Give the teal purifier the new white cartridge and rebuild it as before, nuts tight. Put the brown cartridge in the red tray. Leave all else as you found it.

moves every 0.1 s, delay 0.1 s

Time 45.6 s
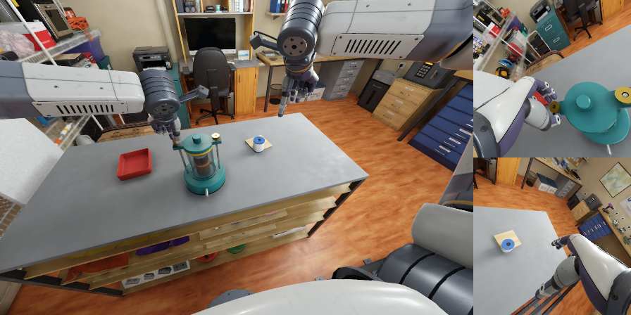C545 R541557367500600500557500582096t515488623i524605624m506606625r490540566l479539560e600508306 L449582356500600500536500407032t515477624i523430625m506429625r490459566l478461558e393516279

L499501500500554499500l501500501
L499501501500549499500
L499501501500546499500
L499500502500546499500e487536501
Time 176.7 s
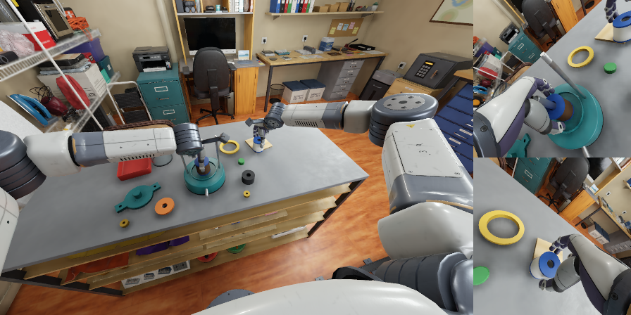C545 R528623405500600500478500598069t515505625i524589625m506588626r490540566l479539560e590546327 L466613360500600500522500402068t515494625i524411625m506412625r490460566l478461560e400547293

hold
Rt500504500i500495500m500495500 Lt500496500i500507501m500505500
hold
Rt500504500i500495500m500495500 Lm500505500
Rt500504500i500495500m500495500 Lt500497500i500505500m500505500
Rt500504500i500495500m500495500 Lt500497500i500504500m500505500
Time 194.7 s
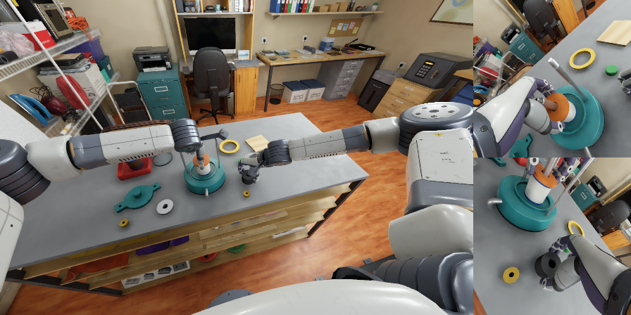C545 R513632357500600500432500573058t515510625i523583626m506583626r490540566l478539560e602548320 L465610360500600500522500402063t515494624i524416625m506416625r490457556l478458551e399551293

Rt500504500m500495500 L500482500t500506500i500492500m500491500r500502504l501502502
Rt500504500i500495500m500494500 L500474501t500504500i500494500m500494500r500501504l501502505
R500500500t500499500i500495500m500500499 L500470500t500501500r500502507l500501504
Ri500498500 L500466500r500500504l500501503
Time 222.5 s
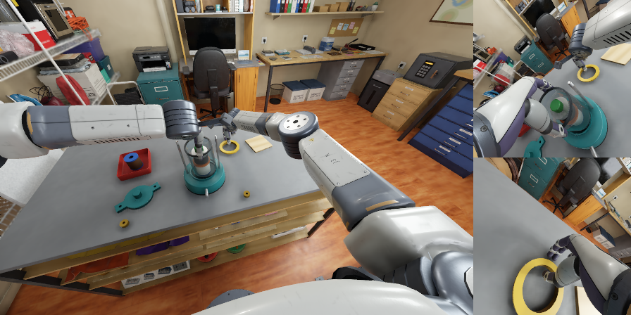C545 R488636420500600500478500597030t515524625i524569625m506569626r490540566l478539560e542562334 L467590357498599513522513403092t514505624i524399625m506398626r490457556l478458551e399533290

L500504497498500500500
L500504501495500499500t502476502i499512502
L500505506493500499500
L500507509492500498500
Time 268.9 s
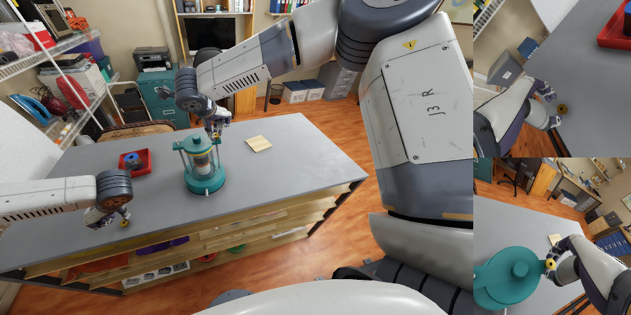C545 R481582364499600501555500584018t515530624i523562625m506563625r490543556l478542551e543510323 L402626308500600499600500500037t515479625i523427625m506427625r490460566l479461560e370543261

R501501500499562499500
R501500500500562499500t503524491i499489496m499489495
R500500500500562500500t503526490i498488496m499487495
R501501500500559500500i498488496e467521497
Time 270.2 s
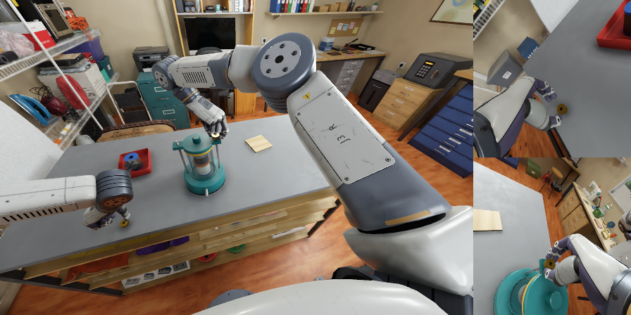C545 R482583363500600500596500472020t515528624i524563625m506564625r490543556l478542551e521522323 L402626308500600499600500500037t515479625i523427625m506427625r490460566l479461560e370543261

R500499500500484500500t500495500i499507500m500506500r500499502l500499501e511498503
R500499500500465500500t500495500i500507500m500506500r500498504l500498504
R500499500500448501500t500497500i500504500m500503500r500497505l501497504
R500499500500439501500t500499500r500499506l501498505
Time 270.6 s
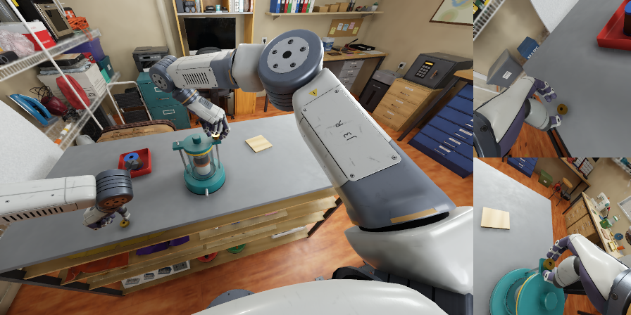C545 R482582364500600500600500502032t515523624i524570625m506570625r490542558l478541553e528518324 L402626308501600499600499500037t515479625i523427625m506427625r490460566l479461560e370543261

R501499499500438500500l500500503
R501500499500438500500r500500504l500500503
R500500499500439500500l500500503
R500501500500439500500r500500502
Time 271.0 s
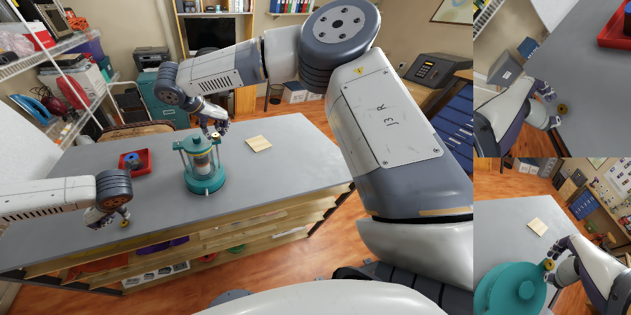C545 R482582364500600500567500574033t515523624i524570625m506570625r490541564l478539557e545512325 L402626308501600500600499500037t515479625i523427625m506427625r490460566l479461560e370543261

R501500499500438500500r500500502
R501500499500439501500e560508501
R501500500500439501500
R501500500500442501500
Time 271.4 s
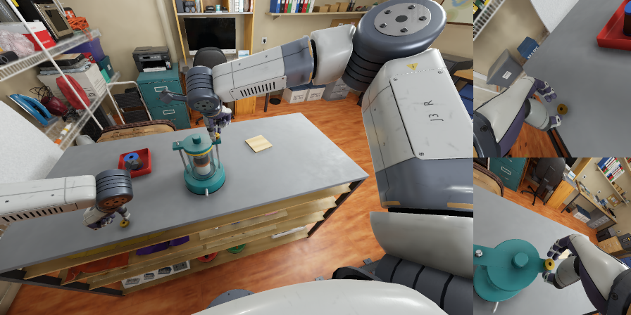C545 R481582363500600500492500600033t515523624i524570625m506570625r490540566l478539559e567515326 L402626308501600500600499500037t515479625i523427625m506427625r490460566l479461560e370543261

R501501501500445500500e543523499
R501501501499449500500
R500501502499452500500
R500500502499454501500
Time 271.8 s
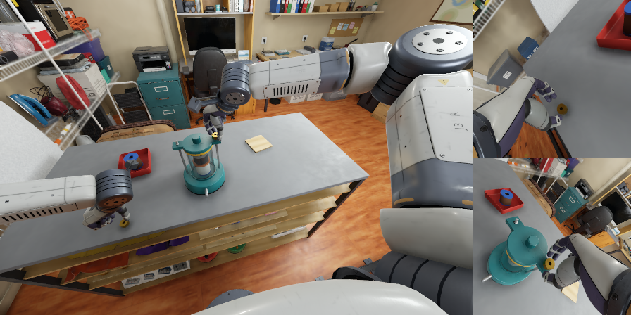C545 R482582363501600500429501570033t515523624i524570625m506570625r490540566l478539559e580523326 L402626308500600499600500500037t515479625i523427625m506427625r490460566l479461560e370543261

R501501502500454501500
R501501501500454501500
R501501501500451500500
R500501500500447500500
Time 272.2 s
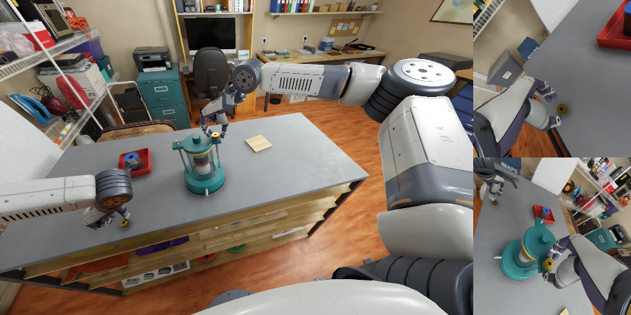C545 R482582364500600500401500517033t515523624i524570625m506570625r490540566l478539559e580536329 L402626308500600499600500500037t515479625i523427625m506427625r490460566l479461560e370543261

R499501501500443500500e461522514
R499501500500439500500
R499500500500438500500
R499500500500438500500e431503506
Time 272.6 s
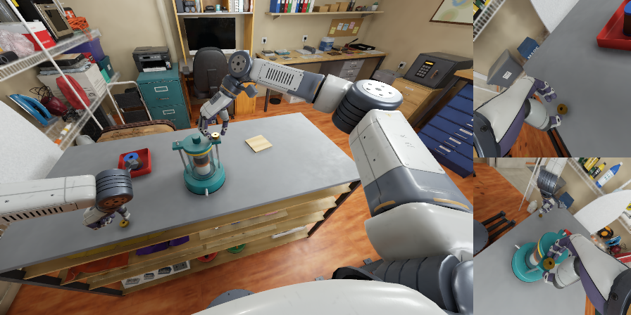C545 R482582364500600500417500445033t515523624i524570625m506570625r490540566l478539559e563544334 L402626308500600499600500500037t515479625i523427625m506427625r490460566l479461560e370543261

R499500500500447500500
R499499500501459499500
R500500500501471499500
R501500500501475499500e469493496
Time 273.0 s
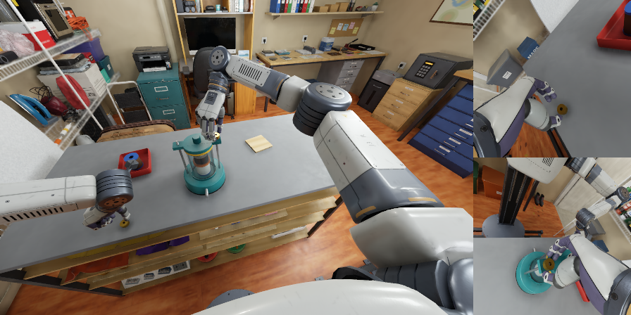C545 R482582364499600499467499406033t515523624i524570625m506570625r490540566l478539559e543544334 L402626308500600499600500500037t515479625i523427625m506427625r490460566l479461560e370543261

R500501500501476499500e471486494
R499500500501481499500e477481493
R499499500501489499500
hold
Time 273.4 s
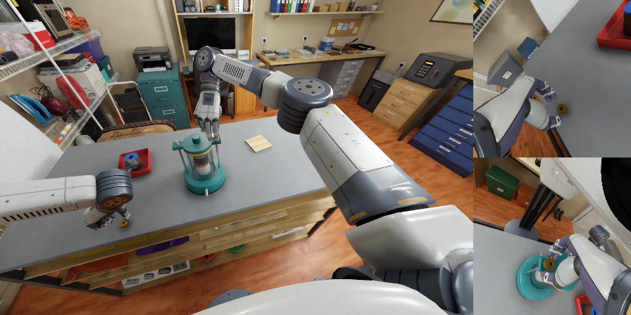C545 R482582364500600500494500400033t515523624i524570625m506570625r490540566l478539559e535538332 L402626308500600499600500500037t515479625i523427625m506427625r490460566l479461560e370543261

hold
hold
hold
hold
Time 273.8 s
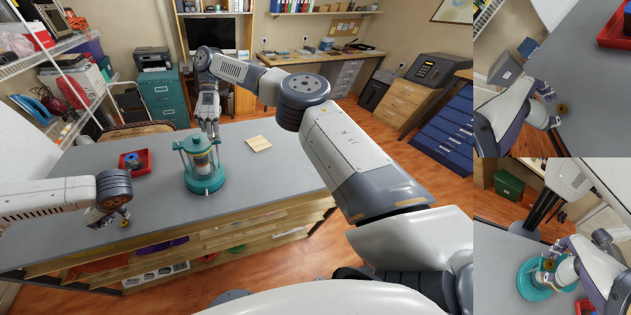C545 R482582364500600500496500400033t515523624i524570625m506570625r490540566l478539559e534538332 L402626308500600499600500500037t515479625i523427625m506427625r490460566l479461560e370543261

hold
hold
R500500501
hold
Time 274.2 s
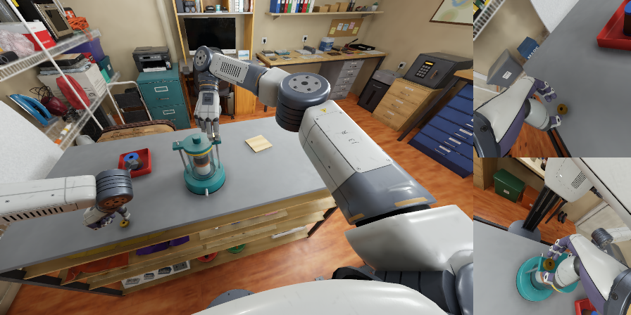C545 R482582364500600500496500400033t515523624i524570625m506570625r490540566l478539559e534538332 L402626308500600499600500500037t515479625i523427625m506427625r490460566l479461560e370543261

R499500500
hold
Rt500504500i500496500m500495500
R500501500
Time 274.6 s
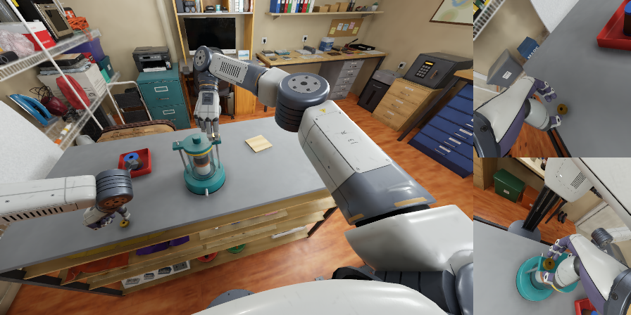C545 R481582364500600500496500400031t515523624i524570625m506570625r490540566l478539559e534538332 L402626308500600499600500500037t515479625i523427625m506427625r490460566l479461560e370543261

R500502500500501500500t500504500i500496500
Rt500504500i500496500m500495500
R500501499500502500500i500496500m500495500
R500501499500502500500t500503500i500496500m500495500
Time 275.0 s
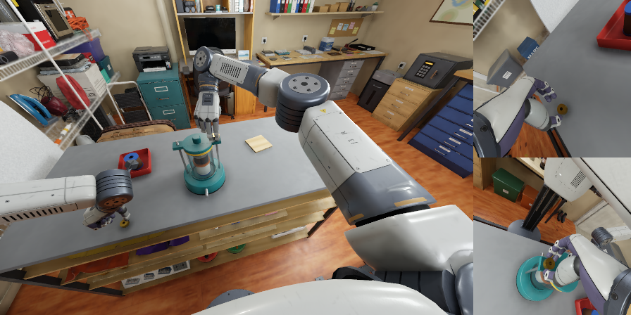C545 R481583364501600500494500400022t515528624i524565625m506564625r490540566l478539559e535539332 L402626308500600499600500500037t515479625i523427625m506427625r490460566l479461560e370543261

R500501500500503500500t500504499i499499499m500498499
R500501501499505500500t501516495i499495498m500495497r500500498l501500498
R500501501499510501500t503526491i498490497m499490495r500500497
R501501500500527501500t503527489i498488496m499488494l501501497e534495505
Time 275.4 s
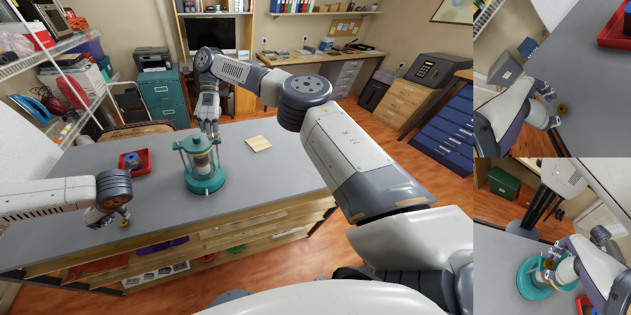C545 R481583364500600500487500401019t515530624i524564625m506563625r490540565l479539558e536539333 L402626308500600499600500500037t515479625i523427625m506427625r490460566l479461560e370543261

R501500500501546500500t503526491i498487496m499487495r500500497
R501500499500559500500i498486496r500500497l501500498
R501500499500562500500r500500497l500500498e570489497
R501500499500563501500t504526490i498487496r500500497l500500498
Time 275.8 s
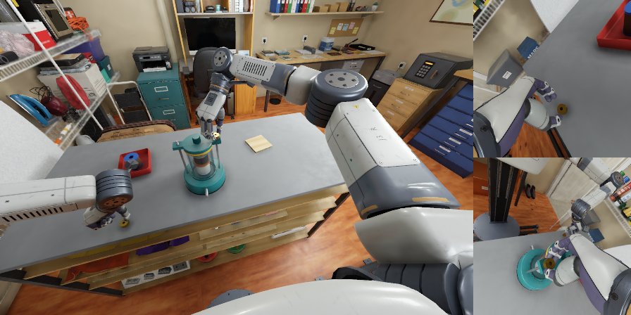C545 R481583364501600500428501430018t514530624i524563625m506562625r490540561l479540555e559536334 L402626308500600499600500500037t515479625i523427625m506427625r490460566l479461560e370543261

R501500499500562501500e558477486
R500500499500559501500r500501497l500501498
R500500499500556501500e528462481
R500500499501552501500
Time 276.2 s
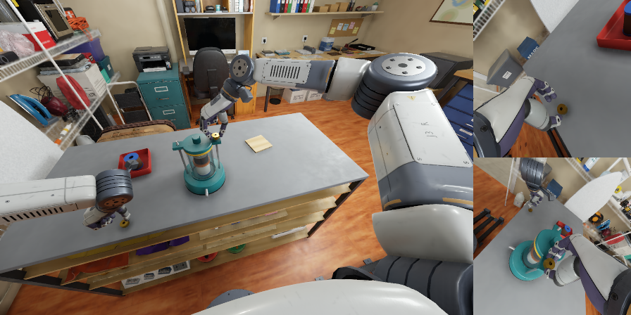C545 R481583364501600499400501501018t514530624i523563625m506562625r490541558l479541553e576526328 L402626308500600499600500500037t515479625i523427625m506427625r490460566l479461560e370543261

R499500498501547500500r499501498l500501498e498446477
R499501498500543500500e480440474
R498501498500541500500e460432468
R499501498500540499500
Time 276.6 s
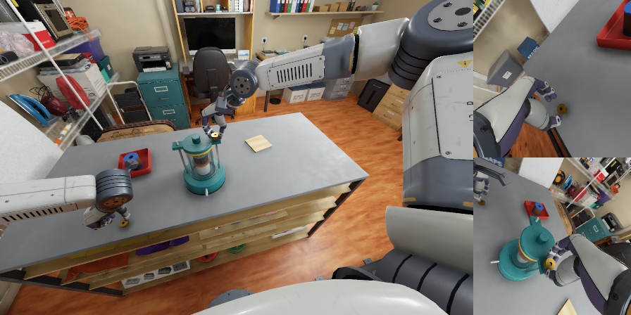C545 R481583363499600499418500557017t514530624i523563625m506562625r490542556l478542551e571504318 L402626308500600499600500500037t515479625i523427625m506427625r490460566l479461560e369543261

R499500499500539499500e443446464
R499500499500541499500e449464472
R499501499501544499500e462484486
R499501499501548499500e472500500
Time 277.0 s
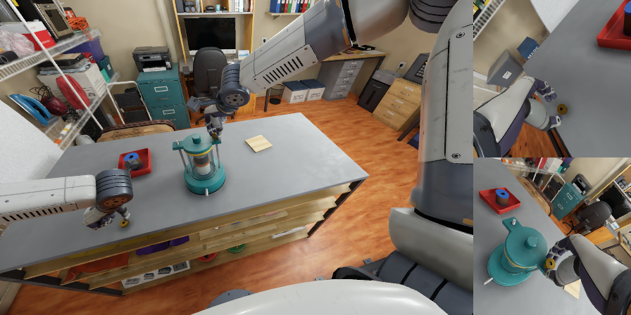C545 R482583363499600499458501591017t513531624i523563625m506562625r490542556l478542551e554489308 L402626308500600499600500500037t515479625i523427625m506427625r490460566l479461560e370543261

R499501500501553499500e476513513
R498501500500558499500e475525523
R498500500500561499500e473536529
R498500500500562499500t506526490r500501499e472545532
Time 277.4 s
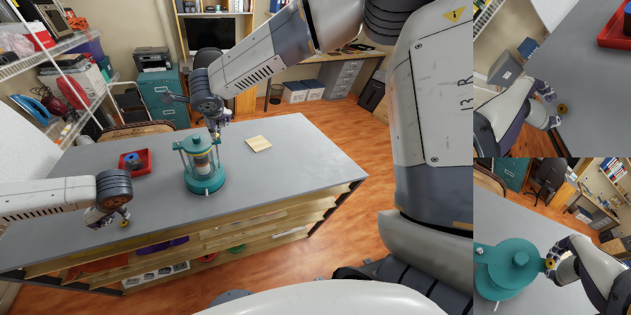C545 R481583363499600500530500595018t514531624i523563625m506562625r490542556l478542551e545497315 L402626308500600500600500500037t515479625i523427625m506427625r490460566l479461560e370543261

R498500500500562499500e470550530
R499501501499562499500
R499501501499563499500
R498500501499562499500
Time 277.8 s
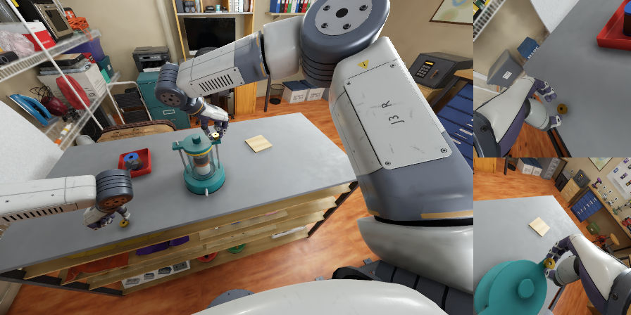C545 R481583363499600500590501544017t515530624i523563625m506562625r490543556l478542551e533513323 L402626308500600499600500500037t515479625i523427625m506427625r490460566l479461560e370543261

R499501501500562499500e468538507
R500501501500559499500e470529502
R500501501499540499500
Re488503496
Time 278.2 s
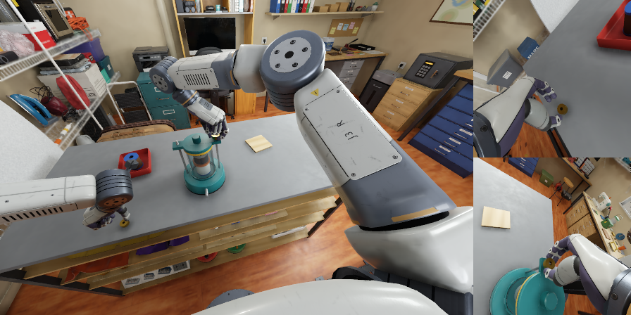C545 R481583363500600500596500473017t515530624i523564625m506562625r490543556l478542551e522523324 L402626308500600499600500500037t515479625i523427625m506427625r490460566l479461560e370543261

R500500501500504500500
R500500501
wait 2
R500499501500499500500t501514496i499493498m500494498
R500498501500497500500t500499500i500499500m500499500
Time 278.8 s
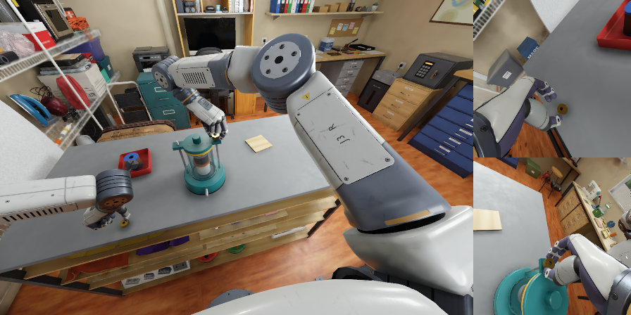C545 R481583363500600500595500470017t516530624i523564625m506561625r490543556l478542551e521523324 L402626308500600499600500500037t515479625i523427625m506427625r490460566l479461560e370543261

R500498501500495500500t500498500i500502500m500502500
R500499501500490500500t500496500i500504500m500504500e506499502
R500499501500473500500t500494500i500506500m500508500r500499502l500499501e516495504
R500499500500454500500i500506500m500508500r500498506l501497503
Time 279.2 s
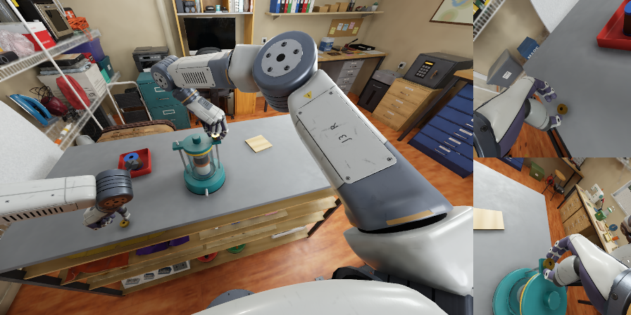C545 R481583364500600500598500479024t516527624i523567625m506565625r490543556l478542551e524522324 L402626308500600499600500500037t515479625i523427625m506427625r490460566l479461560e370543261

R500499499500441500500t500497500i500502500r500499505l501498505
R500499498500438500500m501501500r500499503l500499503
R500500499500438500500i500499500r500500502l500500502
R500500500500438500500r500500502l500500502
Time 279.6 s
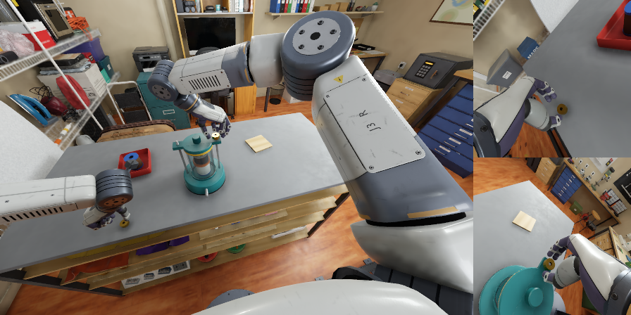C545 R481582364500600500586500551033t516523624i523570625m506571625r490541561l478539555e538514325 L402626308501600500600499500037t515479625i523427625m506427625r490460566l479461560e370543261

R501500500500438500500r500500502
R501500499499438500500r500500502e558497501
R501500499499438500500r500500502l501500502
R501500499500439500500r500500502e559510500
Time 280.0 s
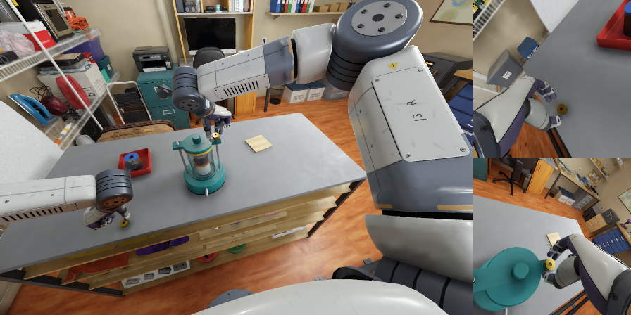C545 R481582363500600500521500598033t516523624i523570625m507570625r490541563l478539557e558513326 L402626308501600499600499500037t515479625i523427625m506427625r490460566l479461560e370543261

R501500500500440501500r500500502
R501501501500443501500l500500502e548521499
R501501501499447501500l500500501
R500501501500451501500
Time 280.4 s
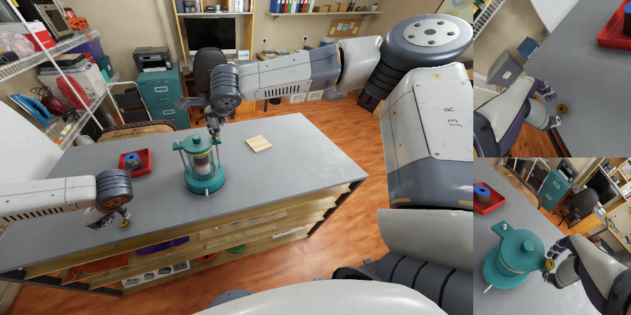C545 R481582363501600500446500584033t516523624i523570625m507570625r490541565l479539559e577520325 L402626308500600499600500500037t515479625i523427625m506427625r490460566l479461560e370543261

R500500501499454501500
R500501502500454500500
R501501502500454500500
R501501501500453500500
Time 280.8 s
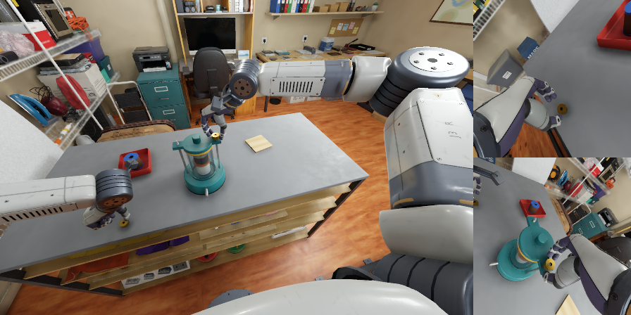C545 R481582363500600500407500538033t516523624i523570625m507570625r490541566l479539559e581532328 L402626308500600499600500500037t515479625i523427625m506427625r490460566l479461560e370543261

R500501501499450500500
R499500501500446500500
R499501500500442500500e455519514
R499501500500440500500
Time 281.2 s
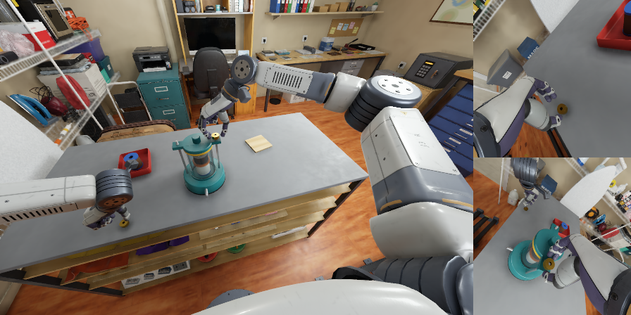C545 R482582364500600500404500472033t516523624i523570625m507570625r490541566l479539559e571542333 L402626308500600499600500500037t515479625i523427625m506427625r490460566l479461560e370543261

R499500500500438500500
R499500500500441500500e434500502
R499500500500453500500
R500499500501465499500
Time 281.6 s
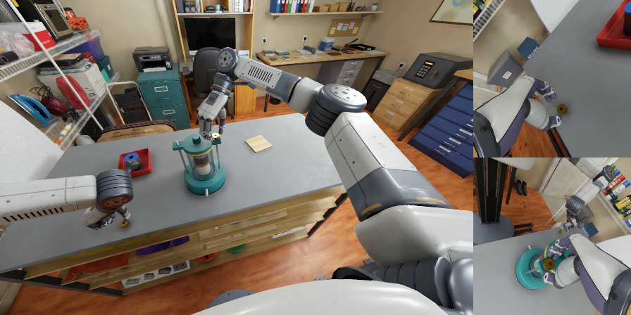C545 R482582363499600499451499413033t516523624i523570625m507570625r490541566l479539559e548544335 L402626308500600499600500500037t515479625i523427625m506427625r490460566l479461560e370543261

R501500500501473499500
R501500500501475499500e470491495
R500501500500477499500e471483493
R499499501501485499500
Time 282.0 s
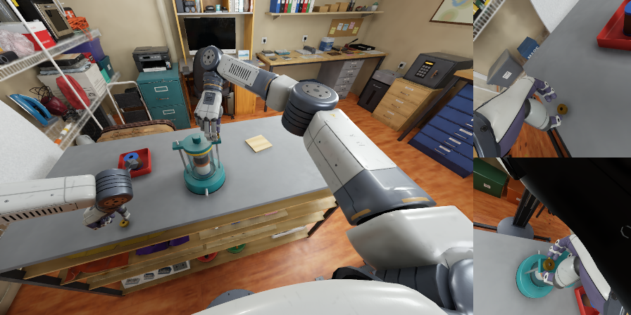C545 R482582363500600500486499401033t516523624i523570625m507570625r490541566l479539559e536541333 L402626308500600499600500500037t515479625i523427625m506427625r490460566l479461560e370543261

hold
hold
R501501500
hold
